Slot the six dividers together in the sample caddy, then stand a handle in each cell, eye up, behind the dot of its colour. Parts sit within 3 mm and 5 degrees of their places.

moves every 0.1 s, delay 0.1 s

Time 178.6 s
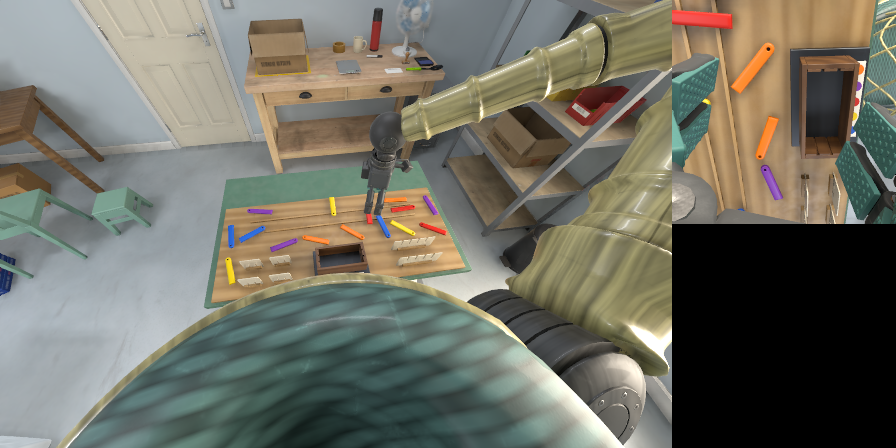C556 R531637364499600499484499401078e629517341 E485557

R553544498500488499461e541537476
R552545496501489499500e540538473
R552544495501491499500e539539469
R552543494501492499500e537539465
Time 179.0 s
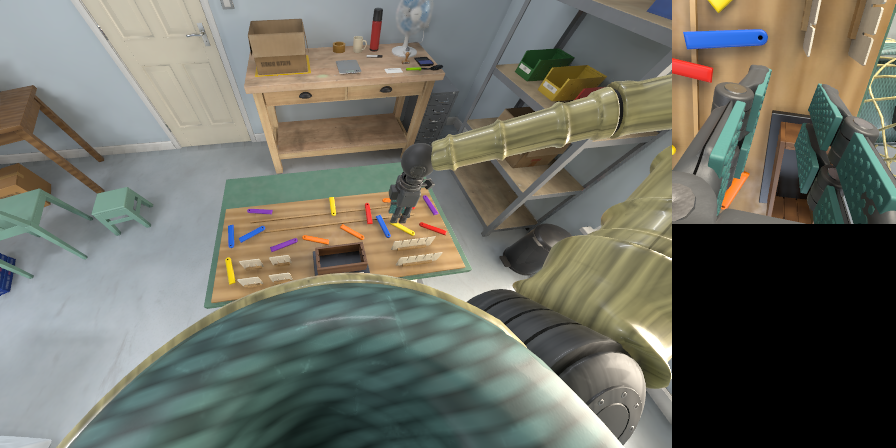C556 R553657362499600499502499400030e648534330 E485557

R549542494501493499500e533539464
R541536494500495499500e527536467
R533529495500497499500e521528472
R522519498501498499500e513518481
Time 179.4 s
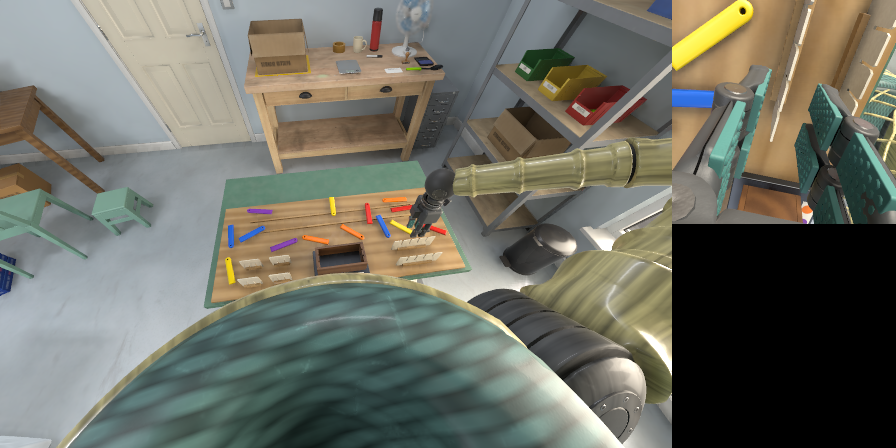C556 R572674359499600499511499401030e663552315 E485557

R513511498e506512489
R506505499e503505495
R501500500500500499500e500501500
hold
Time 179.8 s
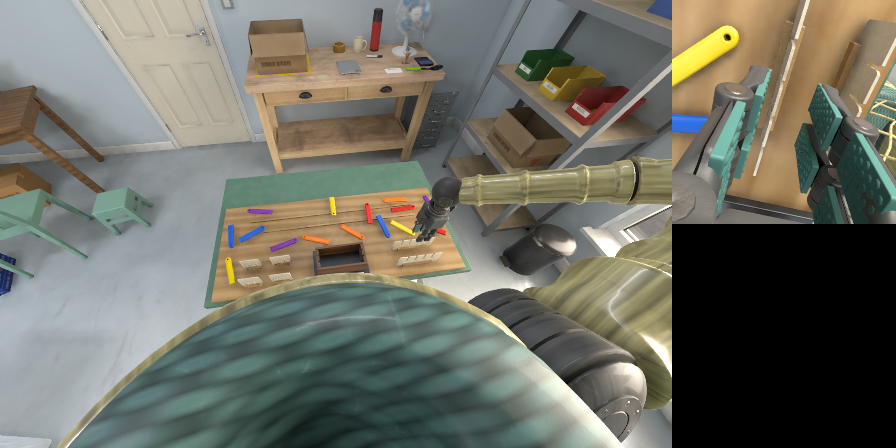C556 R578679359499600500513500401030e667558308 E485557

hold
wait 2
R500499500
R500499501
hold
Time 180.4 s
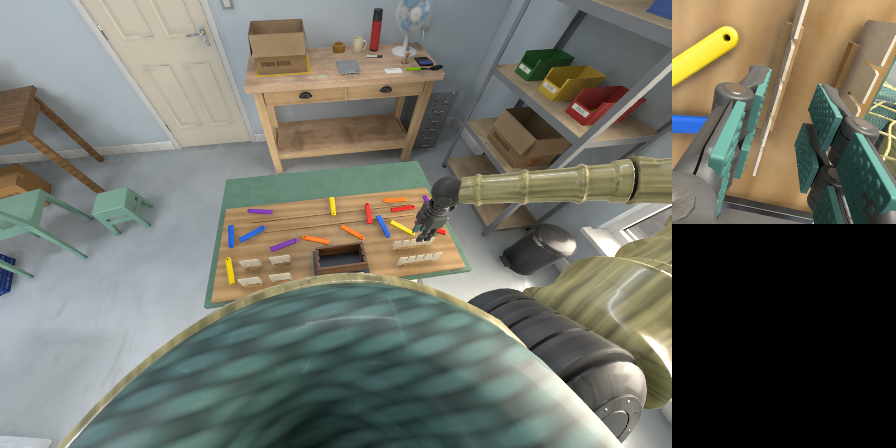C556 R578679359500600500513500401030e667558308 E485557

hold
hold
R498504500
R497511500
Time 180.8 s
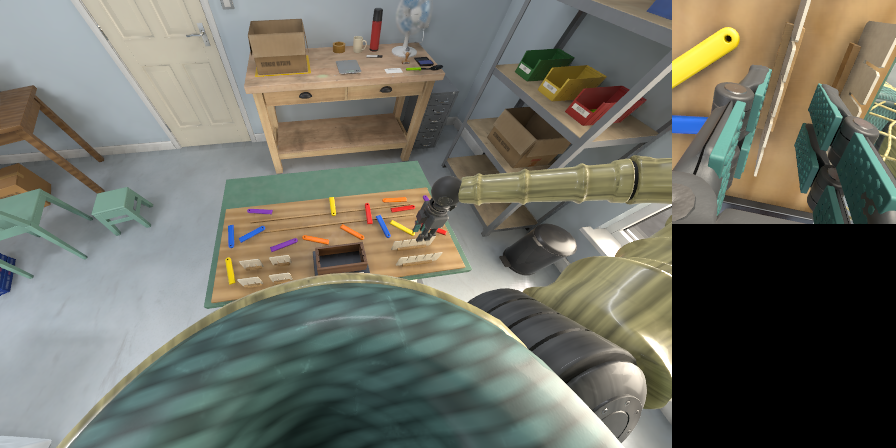C556 R578679359500600500513500401030e667558308 E485557

R495520500e482480530
R494527500e477480537
R494526500
R495519500500499501500
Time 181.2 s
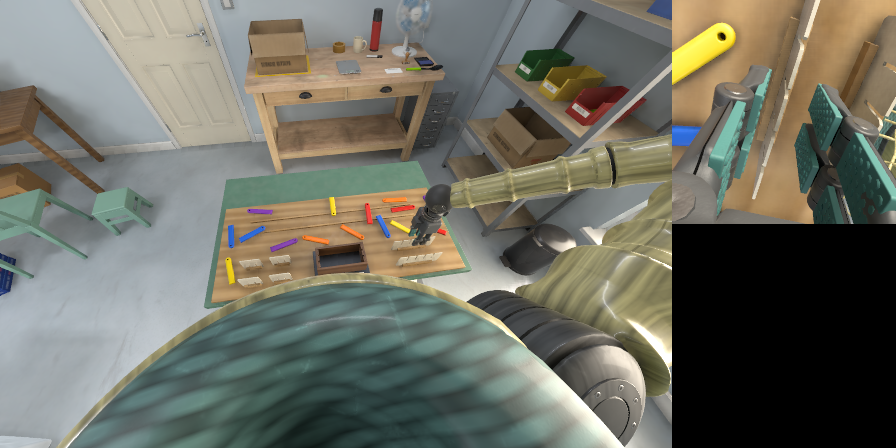C556 R576688359500600500513500401030e660551321 E485557

R498510500
hold
hold
hold
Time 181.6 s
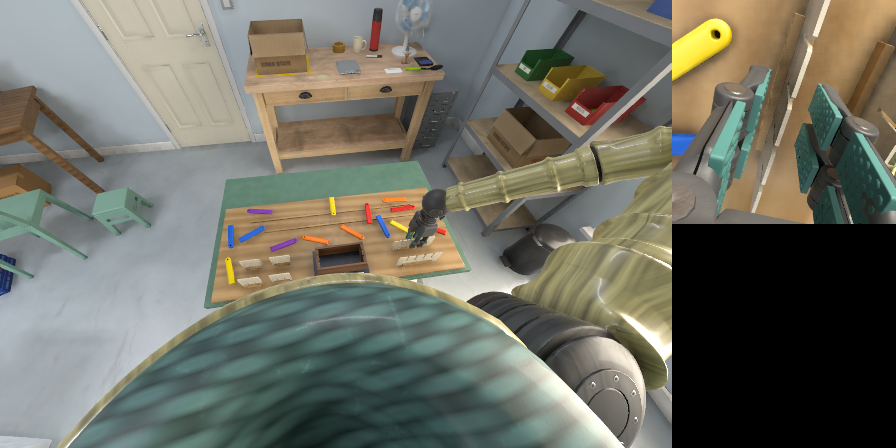C556 R575692359499600500514500401030e656552326 E485557

hold
R499500499500500500470
hold
hold
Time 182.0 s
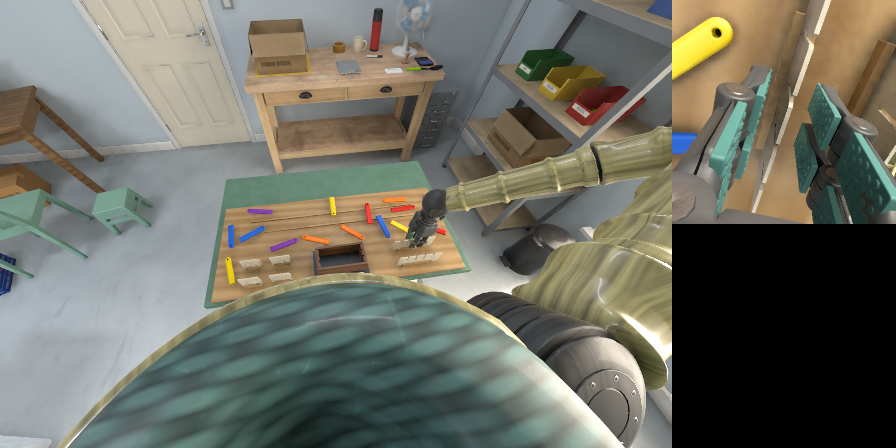C556 R575692359499600500514500401022e656552326 E485557

hold
R500499500
hold
hold
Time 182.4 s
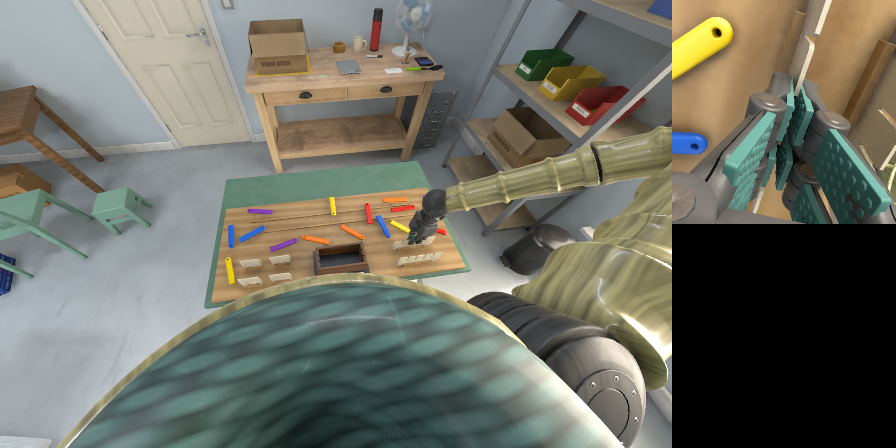C556 R575692359499600500514500401002e656552326 E485557

hold
R499493500
R499485500
R500476499e512497481
R499469498e513498477
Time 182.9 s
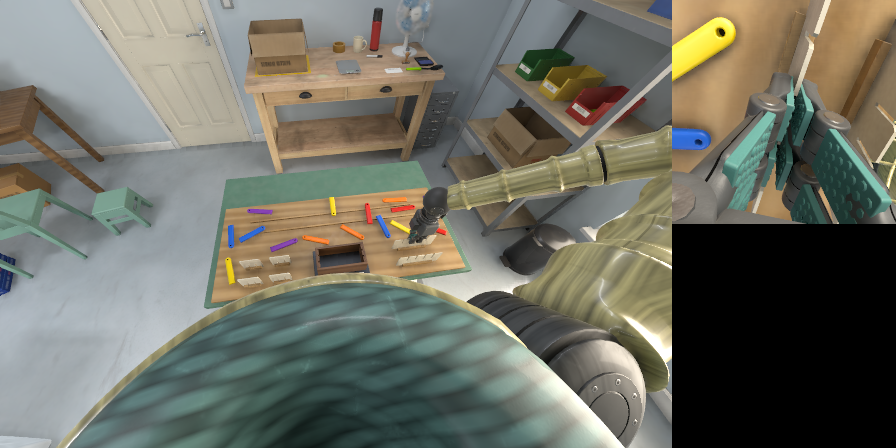C556 R575689359499600500514500401002e657551324 E485557

R495465498e511494480
R488464497e503489490
R476470496500501499500e489481511
R464478494e475475530
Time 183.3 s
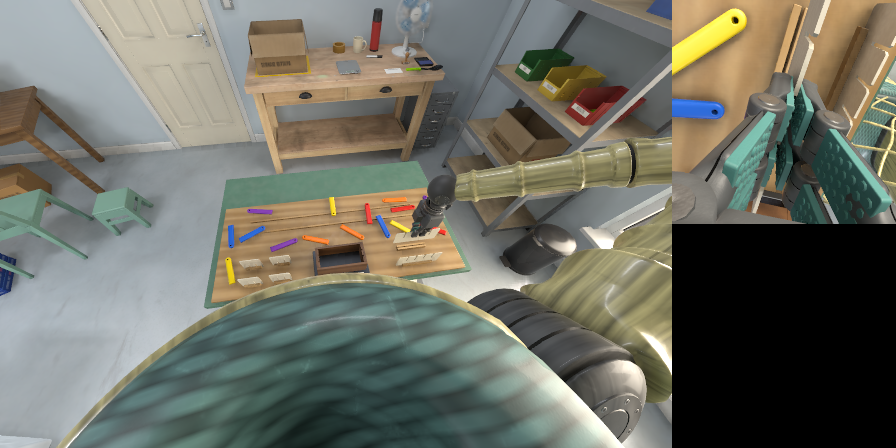C556 R573675359499600500514500401002e662548315 E485557

R455489491499500499500e463476545
R450497491499500499500e456481552
R446501489e448485555
R444502489500500500500e443489554
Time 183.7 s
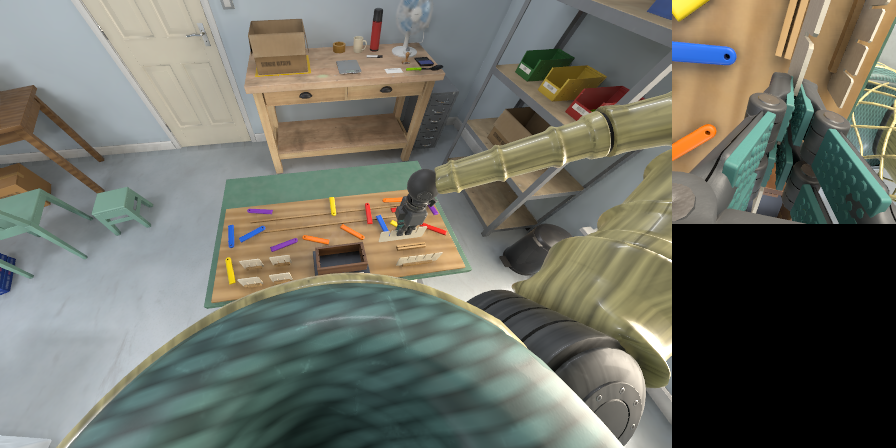C556 R555669355502600500513500401002e647538333 E485557

R442502488e439494551
R441502488500500500500e439497547
R441502488e437501542
R442502489500500500500e437502537
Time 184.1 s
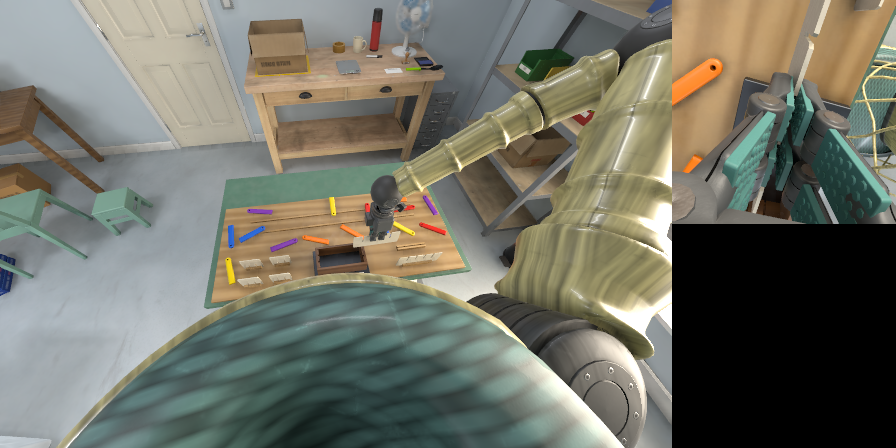C556 R531670350503600500513499401002e620534356 E485557

R447501490e441503530
R453501490500500500500e448504524
R465501493e460504515
R477501496e476503509
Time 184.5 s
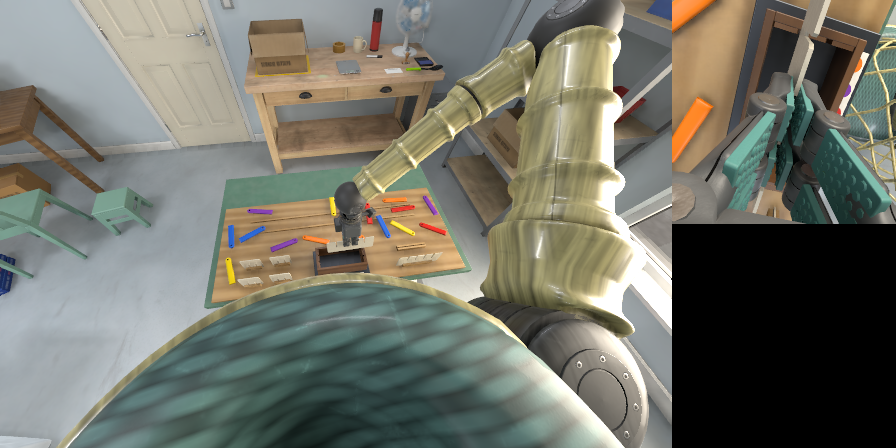C556 R508671346505600500513499401002e594535370 E485557

R489500498e488502503
R497500499e496501501
Re500502500
hold
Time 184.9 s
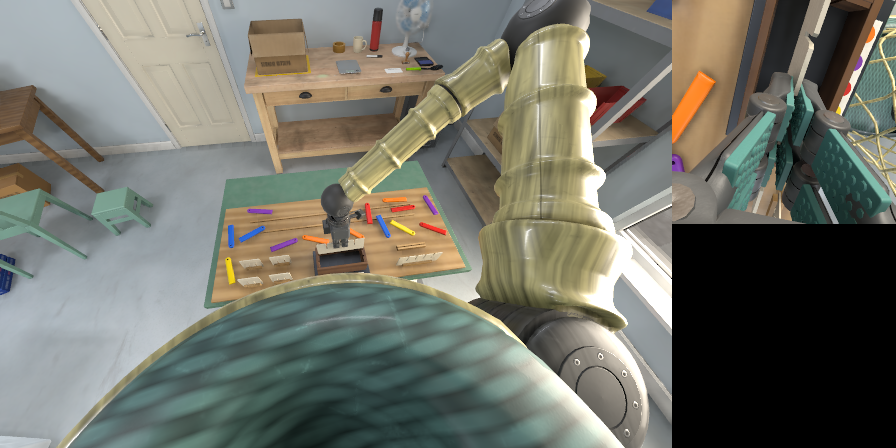C556 R502671345504600500513499401002e586535373 E485557

hold
hold
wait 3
R500502500
R500505500501500499500
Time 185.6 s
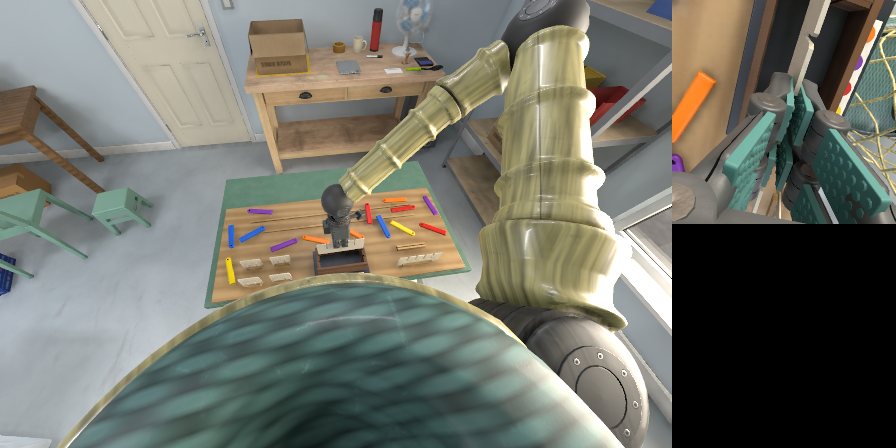C556 R502671345504600500513499401002e587536373 E485557

R500507500
R499507500
R499505500
R499502499
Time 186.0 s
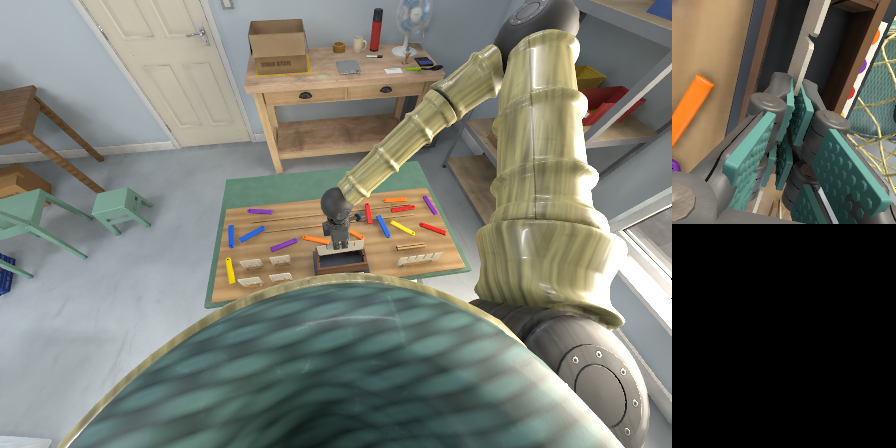C556 R502674345505600501513500401002e585537374 E485557

R498501499500500501500
R499501500500499502500
R500503500499499503500e512507498
R502505500499500504500
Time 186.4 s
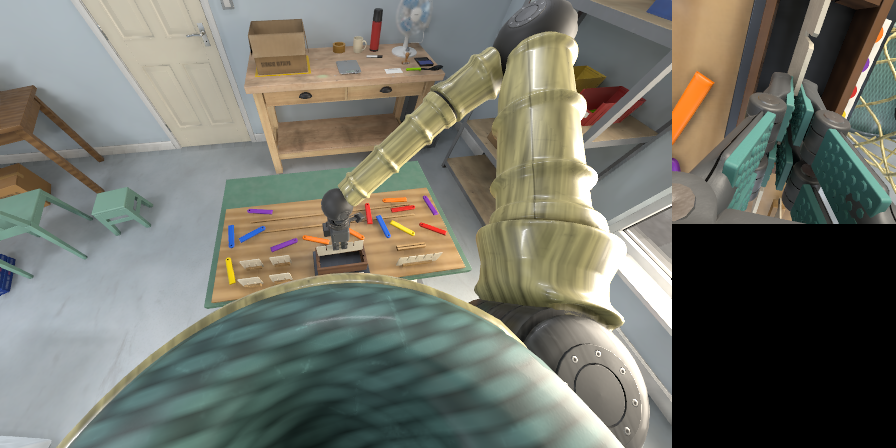C556 R502675345503600501514500401002e585538374 E485557

R502509500
R501513500500500501500
R499518500
R499521500
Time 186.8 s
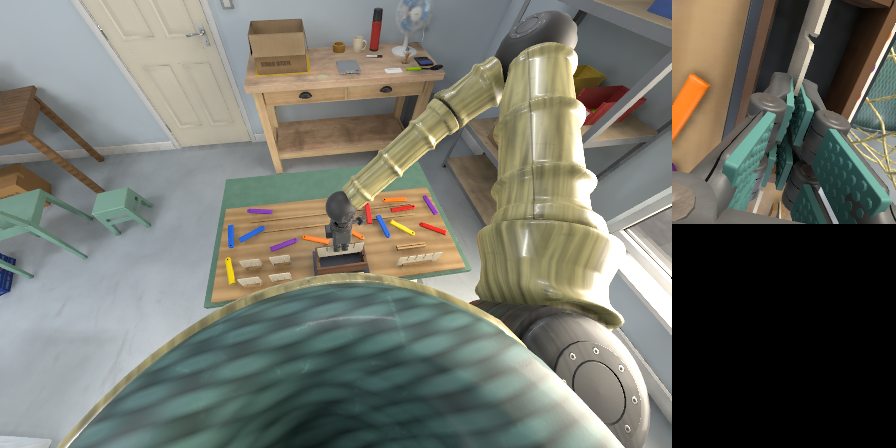C556 R502679345500600500513500401002e588542374 E485557

R500521499e496520505
R501518500
R501512500
R500506500
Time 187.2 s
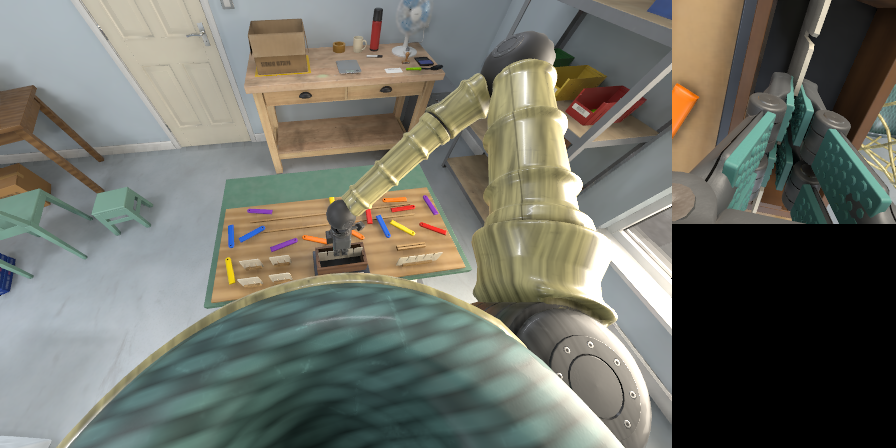C556 R502688345500600500513500401002e586549376 E485557

hold
hold
R500501499500500500510
R499500500500500500508
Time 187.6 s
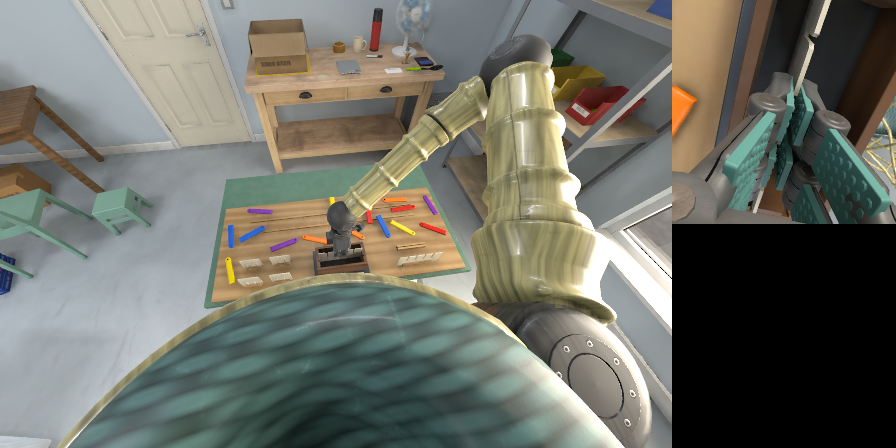C556 R502689345500600500513500401002e586551377 E485557

R499500500
hold
hold
hold
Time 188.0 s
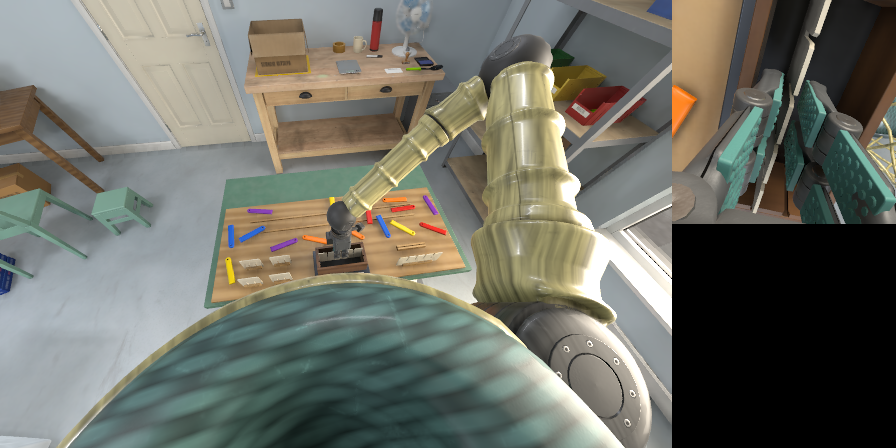C556 R502689345500600500513500401014e586551377 E485557

hold
hold
R500493499
R500486499
R500480500
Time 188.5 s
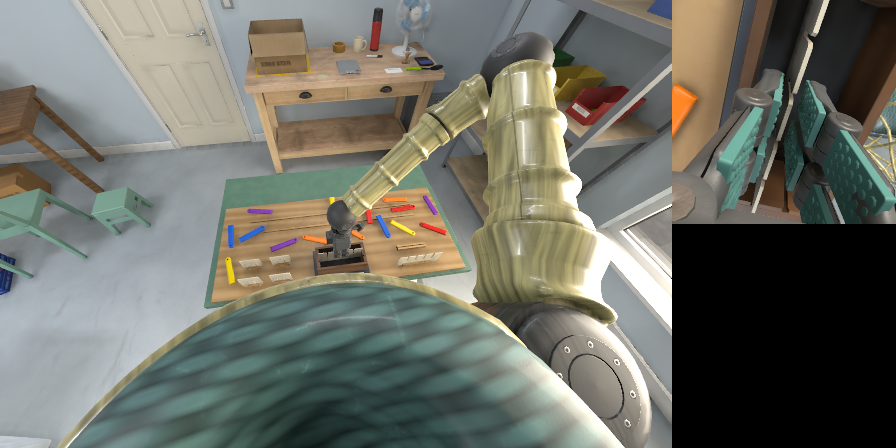C556 R502687345500600500513500401014e586550376 E485557

R500476500
R502475500e512481493
R507476499500500500516e517485490
R519484499
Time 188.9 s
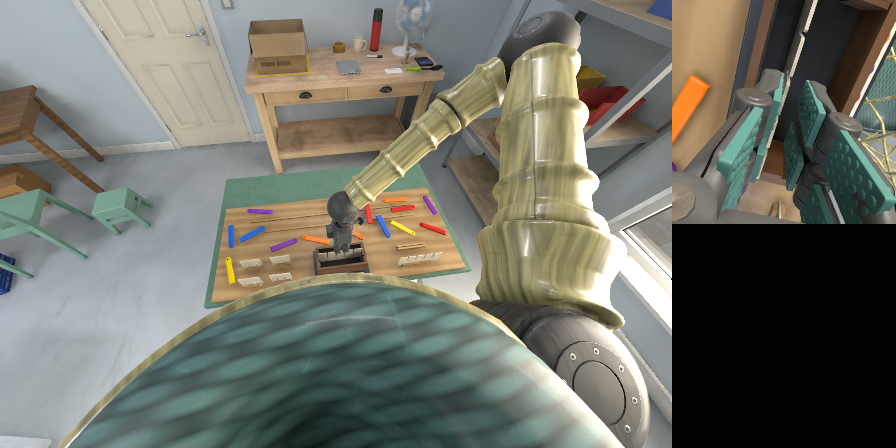C556 R503677345499600500513500401014e590542374 E485557

R532493499
R545499499e548497478
R555503498e559502471
R559505497e563503465
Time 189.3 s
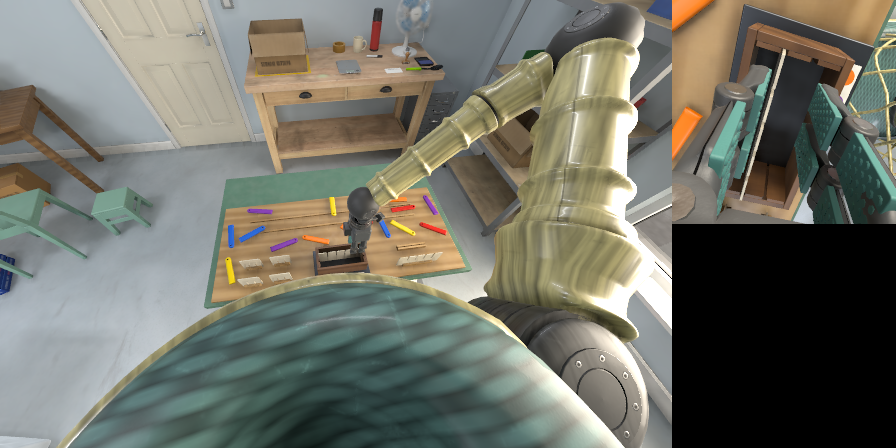C556 R519674344499600500513500401030e606538366 E485557

R561505497e563503458
R561505497e563504452
R560505497e561506447
R552504497e550507450
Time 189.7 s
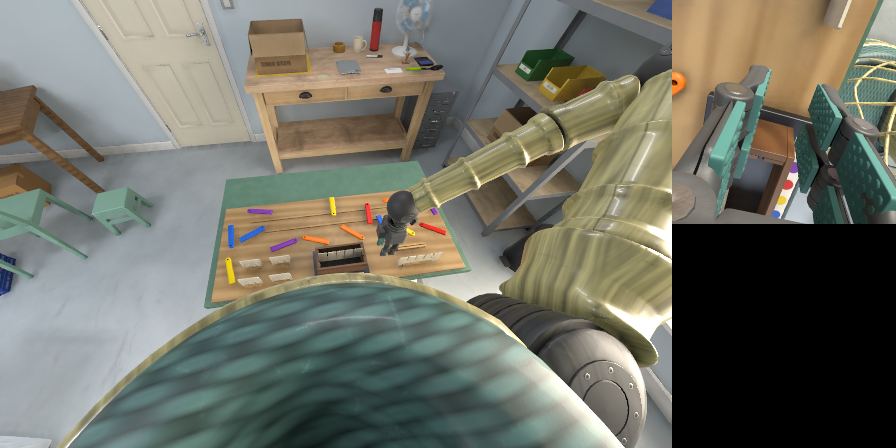C556 R545676343498600500513500401030e634540347 E485557

R545503498e543508452
R540503499500500498500e537510455
R536503499e532509458
R532502499e519499469
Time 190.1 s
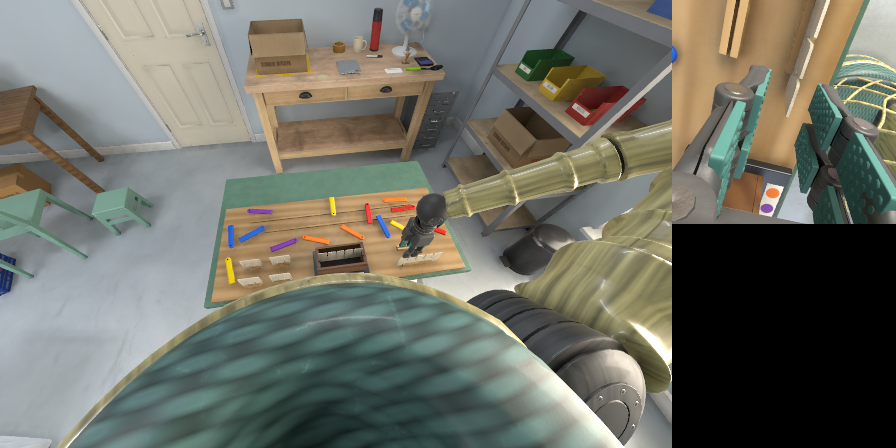C556 R565678342498600500514500401030e655544325 E485557

R530502500e503478486
R525501501e495474495
R518500500
R509499499
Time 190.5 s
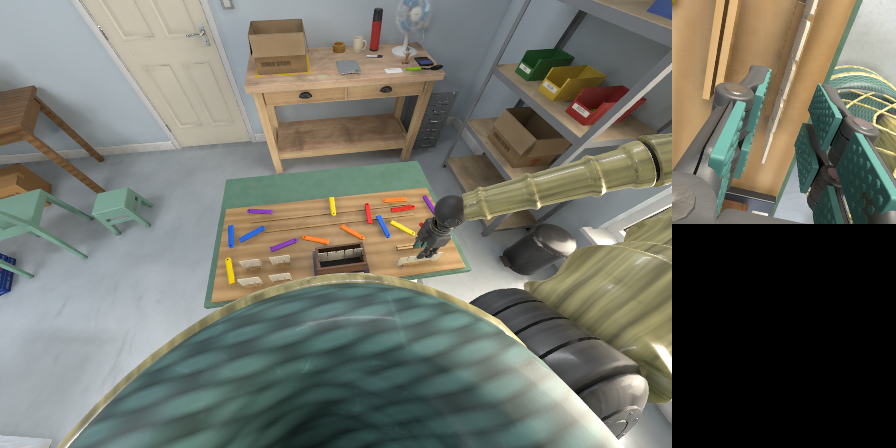C556 R576679342499600500514500401030e660539315 E485557

hold
hold
hold
hold
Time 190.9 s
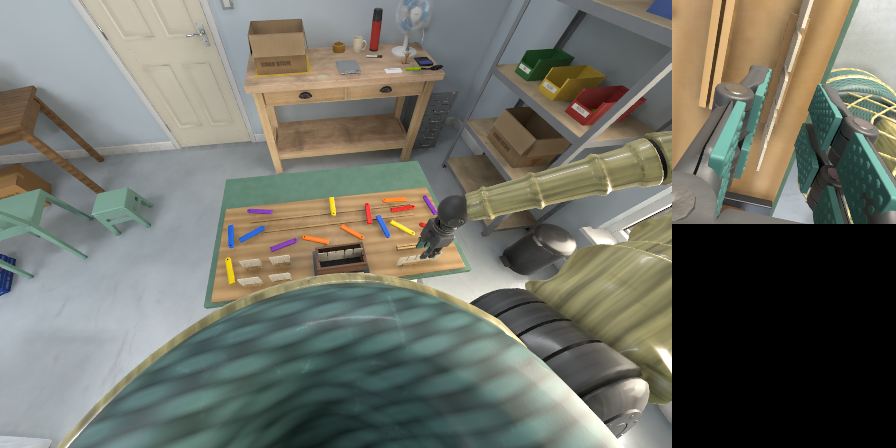C556 R578679342499600500514500401030e659537314 E485557

hold
hold
hold
R499500500
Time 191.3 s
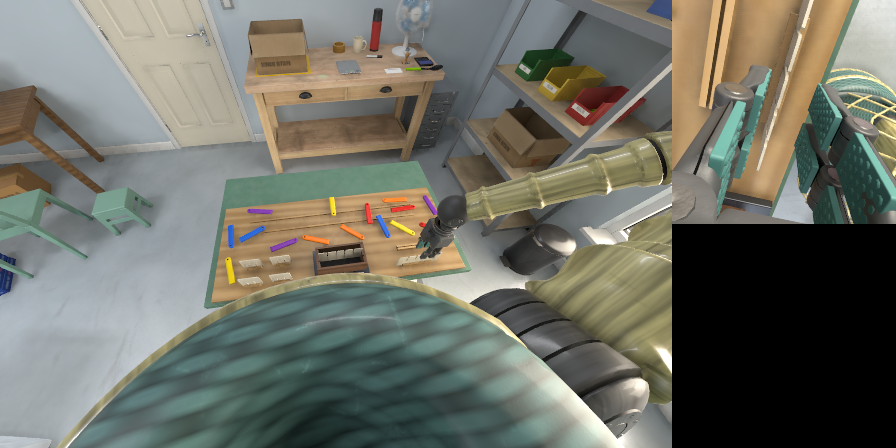C556 R578679342500600500514500401030e659537315 E485557

hold
hold
R499504499
R499511500
R499521500e508526501
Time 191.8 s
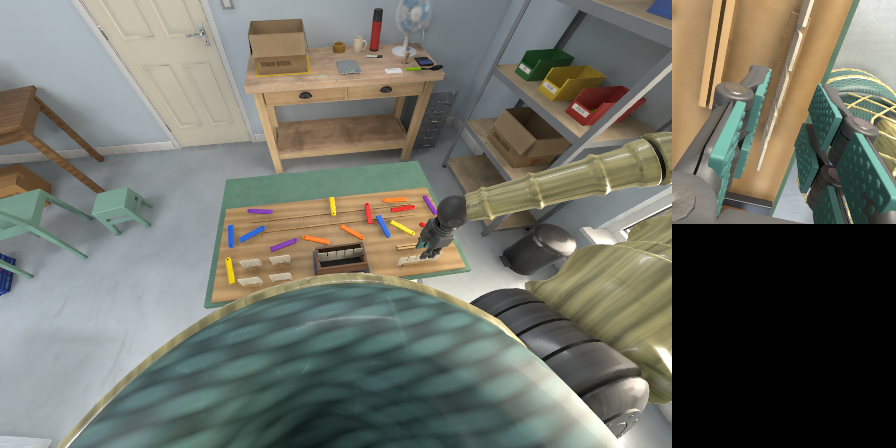C556 R578680342500600500514500401030e660538315 E485557

R499527500e508536501
R499525500
R499518500
R499509500
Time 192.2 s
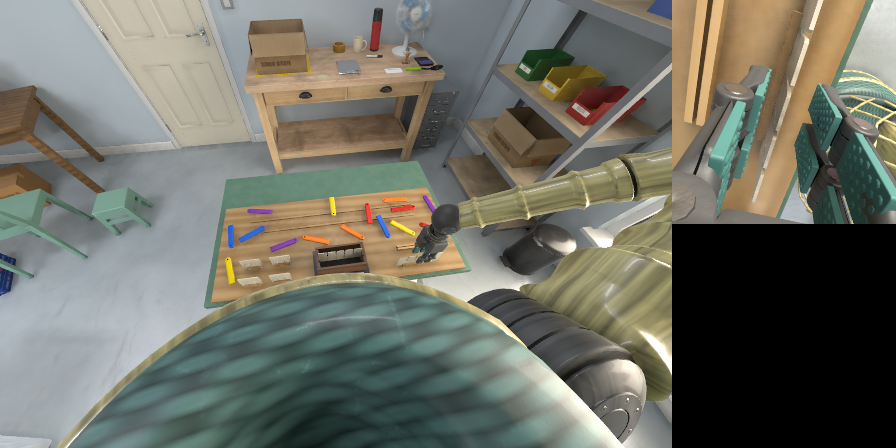C556 R577690342500600500514500401030e661550316 E485557

R499502499500500501500
hold
hold
hold
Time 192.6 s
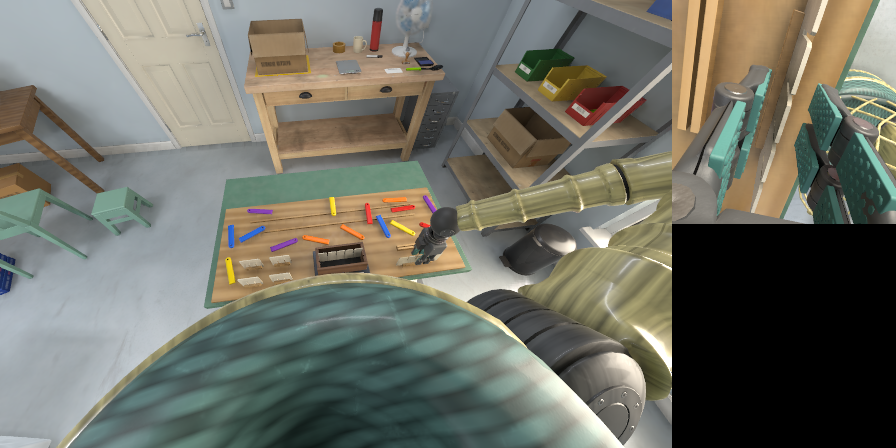C556 R577692342499600500513500401030e662552317 E485557

R499500500500500500470
hold
hold
hold
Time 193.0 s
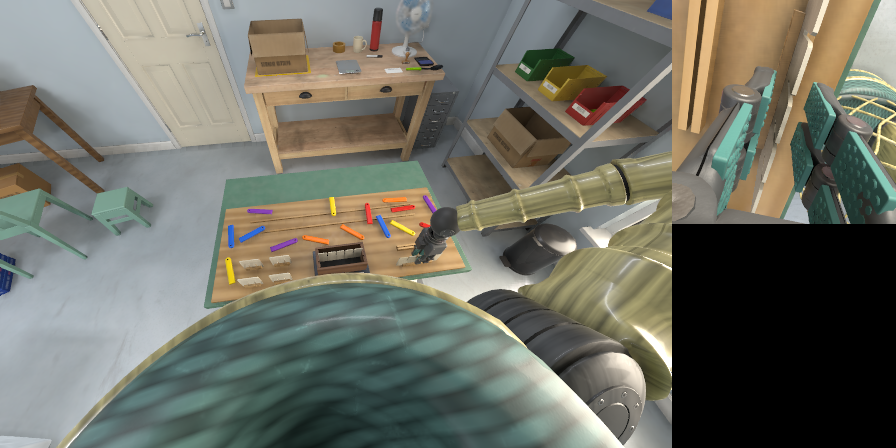C556 R577692341499600500513500401014e662552316 E485557

hold
hold
hold
hold
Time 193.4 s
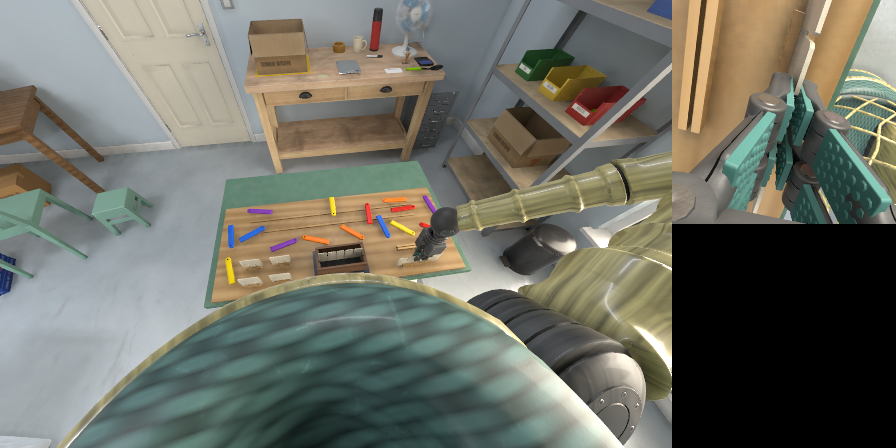C556 R577692342499600500513500401002e662552316 E485557

hold
R499493500
R499485500
R500476499e489465505
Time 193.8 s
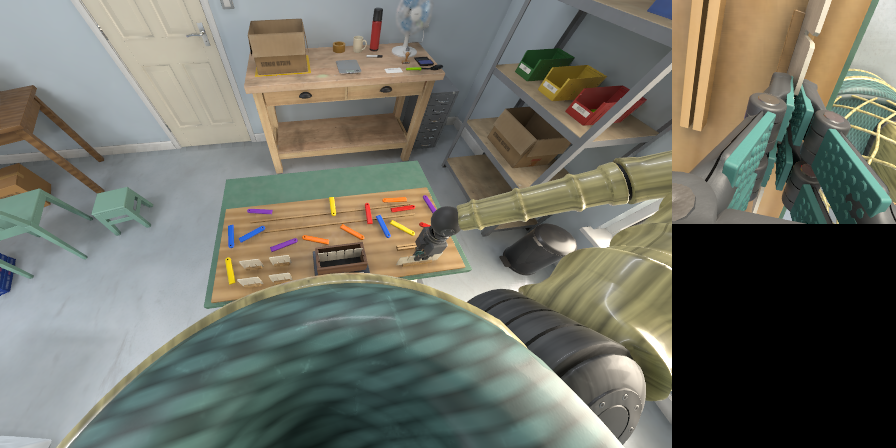C556 R577690341499600500513500401002e662551316 E485557

R499469499500500499500e482451510
R494468500e484458506
R487471499e489473503
R475480498
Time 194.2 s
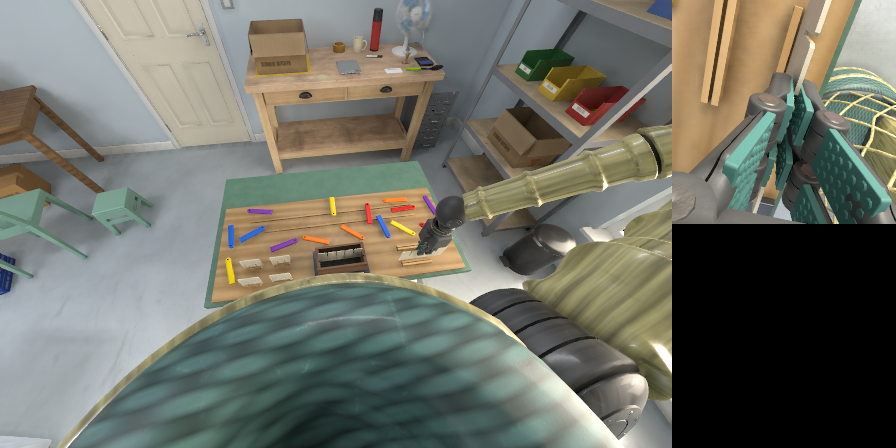C556 R576678341499600500514500401002e657535318 E485557

R464488498500500499500
R458494499
R456495499
R455495498500500500500e464500542
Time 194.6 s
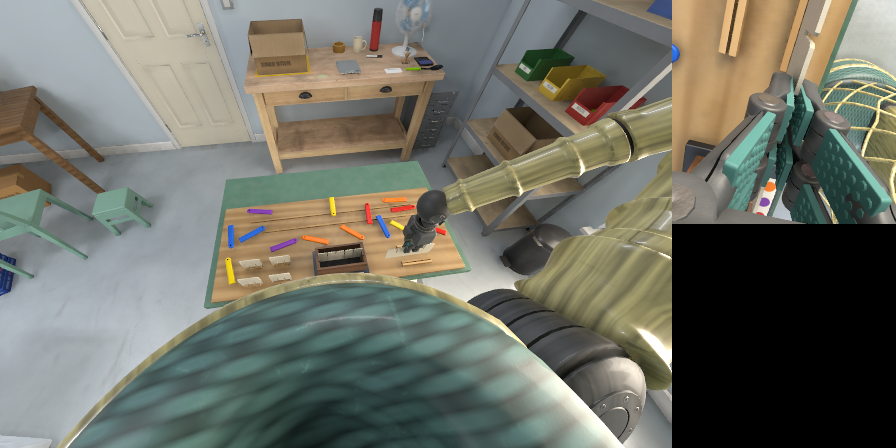C556 R560673341501600500513500401002e649534328 E485557

R449494497e454498547
R441493496500500500500e442496552
R436492497e433495551
R435492497500500500500e430495545
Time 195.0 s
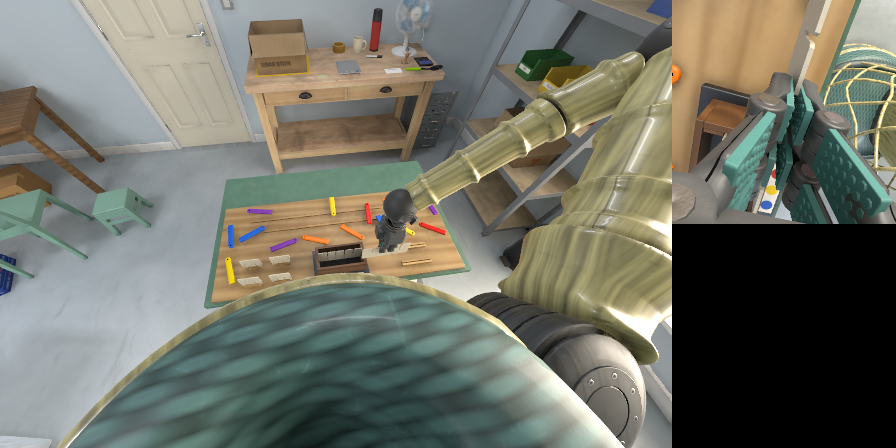C556 R537670340503600500513500401002e628532350 E485557

R437492497500500500500e431495538
R441493496500500500500e434497531
R450497497e444499523
R461502499500500500500e456503517
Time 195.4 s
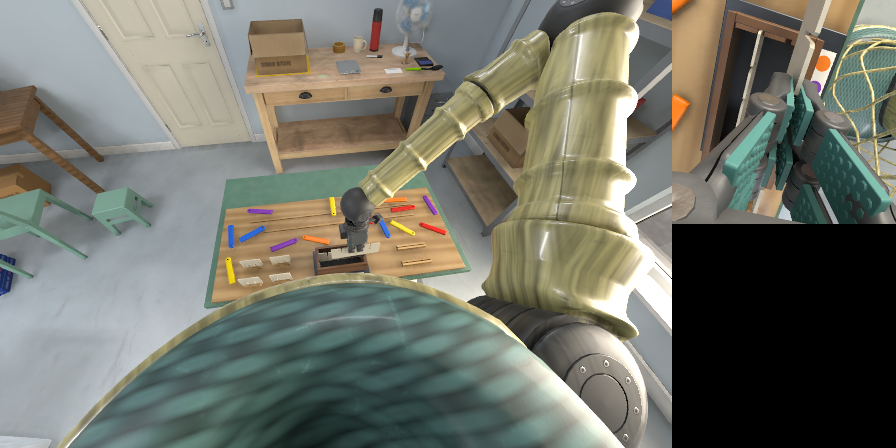C556 R512667338505600500513499401002e597530367 E485557

R476507500
R489511500
R497508500
R500503501
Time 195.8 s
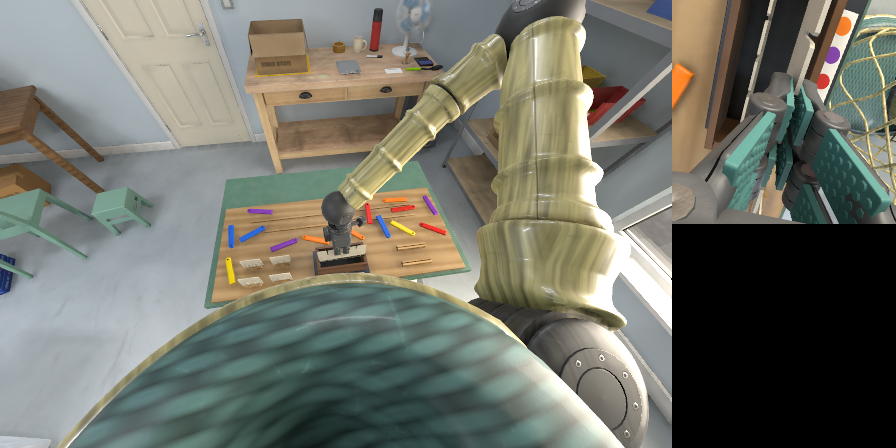C556 R503671338505600500513499401002e583533373 E485557

hold
hold
hold
hold
hold
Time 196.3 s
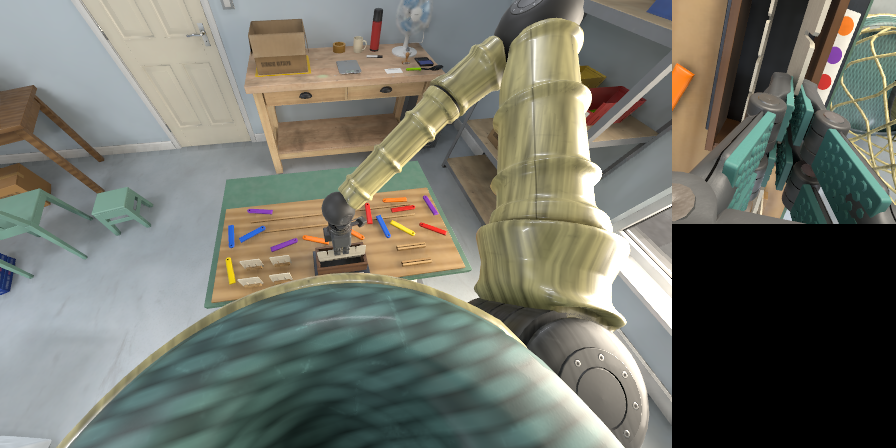C556 R503671338504600500513499401002e582533373 E485557

R501500500
hold
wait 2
R499502500
R499505501499500500500
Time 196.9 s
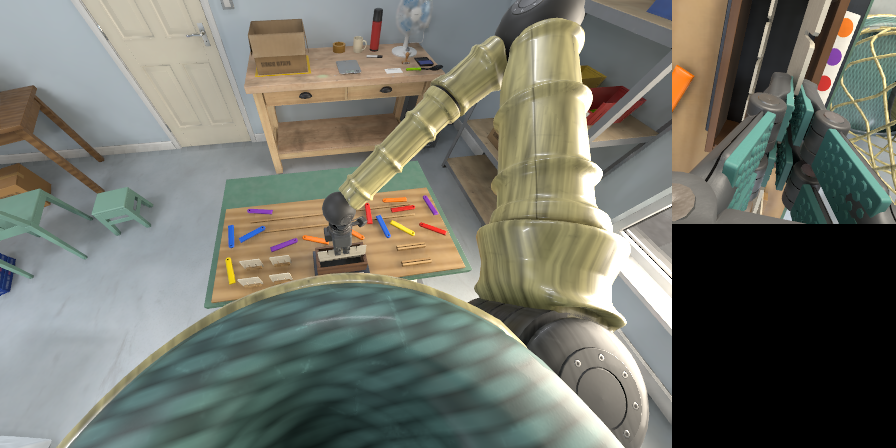C556 R503671338504600500513499401002e583533373 E485557

R500507501
R500506500
R499504499
R498503499
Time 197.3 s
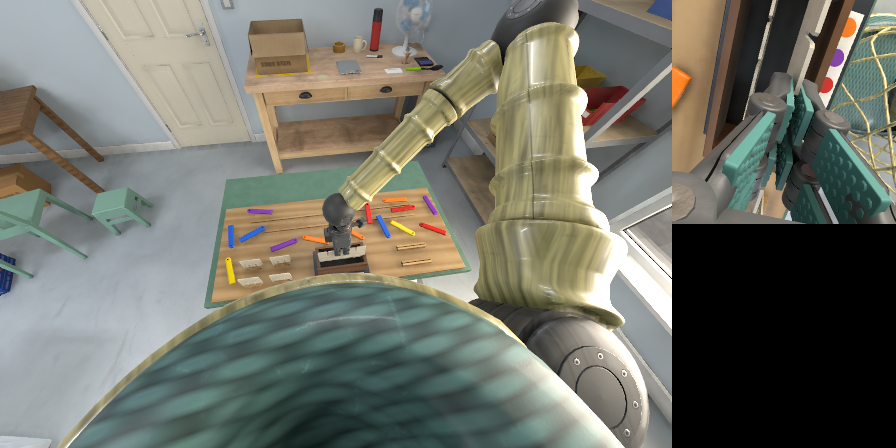C556 R503673338504600499513498401002e582535374 E485557

hold
R499501500500500501500
R500503500499500503500
R502505499499500504500
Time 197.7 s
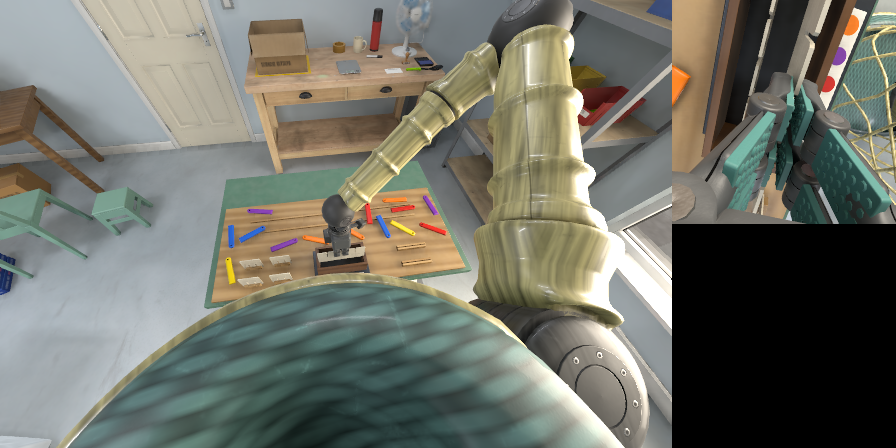C556 R502674338504600499513499401002e582536374 E485557

R502509500500500503500
R501513500e505514503
R500518500
R500522500
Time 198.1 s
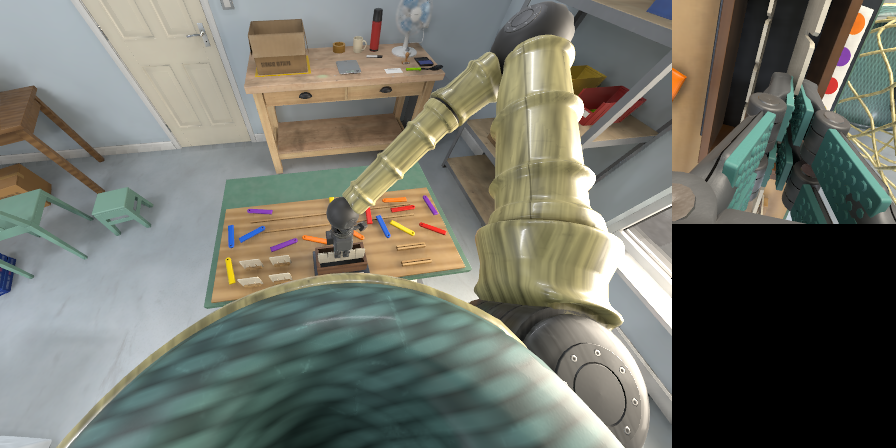C556 R503678338500600498513498401002e585541375 E485557

R500521500
R500517500500500501500
R500511500
R500507500
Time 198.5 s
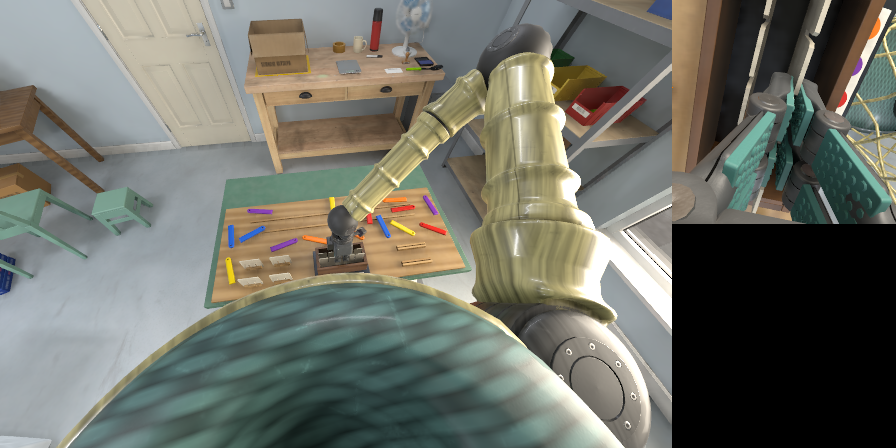C556 R503687338500600498513498401002e583548377 E485557

hold
hold
hold
hold
R500501500500500500510
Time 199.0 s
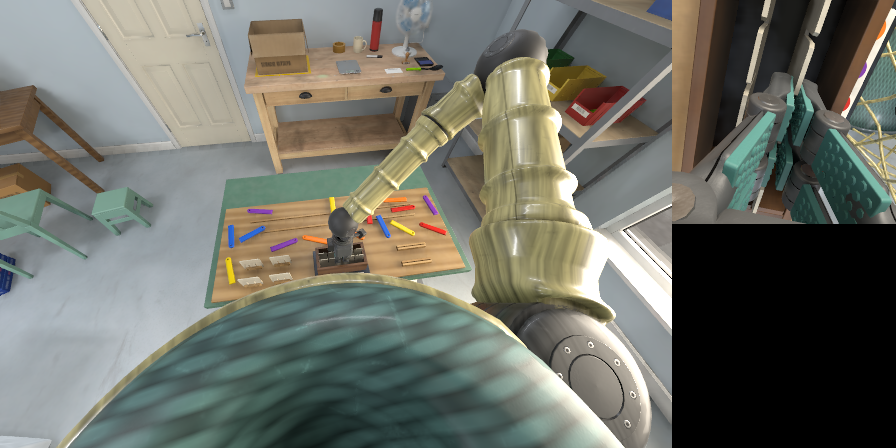C556 R503689339499600498513499401002e583549377 E485557

R500501500500500500508
hold
hold
hold
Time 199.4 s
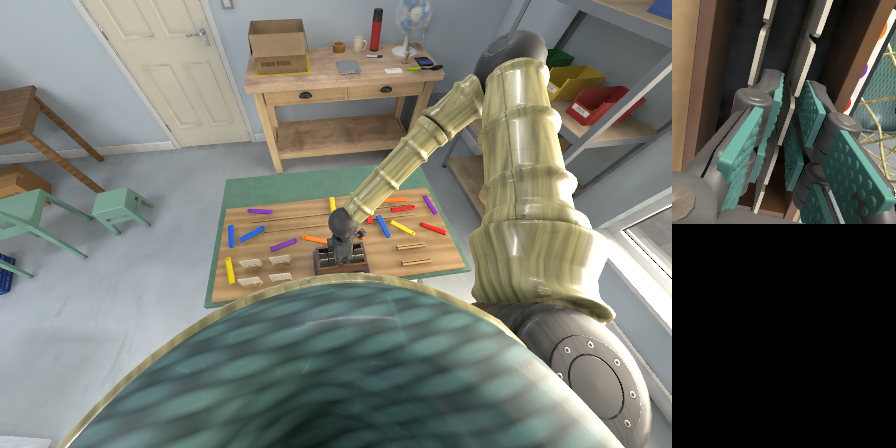C556 R503689339499600498513499401014e583549377 E485557

hold
hold
R499498499
R499493499
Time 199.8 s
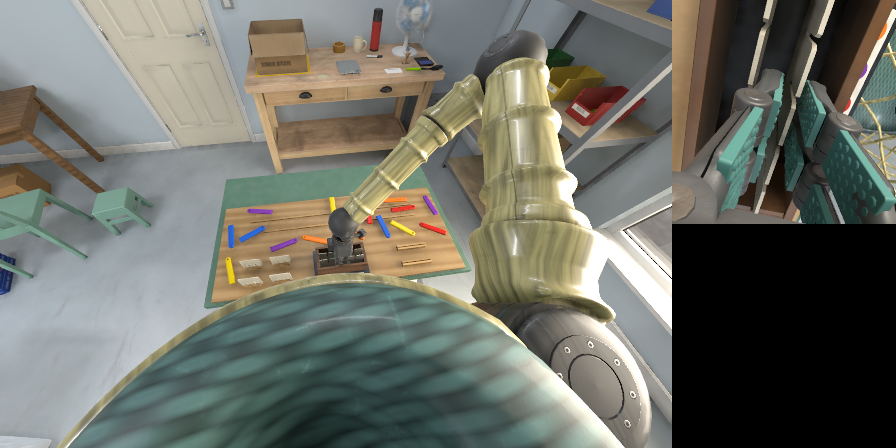C556 R503689339499600498513499401014e583549377 E485557

R500487500e505490497
R499481500e505487495
R496479500500500500516e502482496
R486485500e488489500
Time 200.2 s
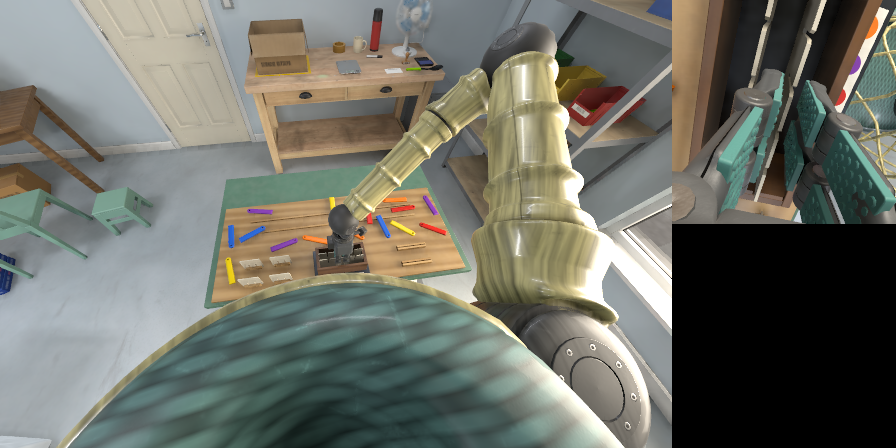C556 R503684339499600499513499401014e584545376 E485557

R473493501e475496506
R458499502e459502510
R446500502e446505510
R438499502e442505509
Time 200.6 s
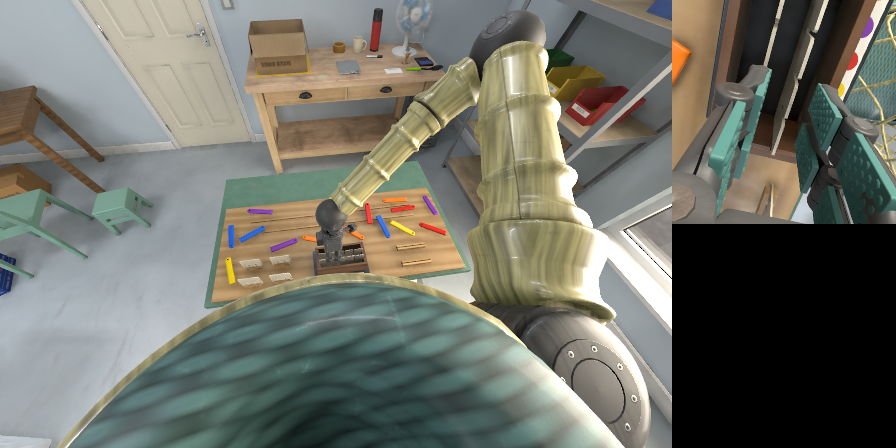C556 R492680339499600498513498401030e574543378 E485557

R436498502501500500500e441506506
R436498501e442506503
R436498502e445508500
R442498502e455508499
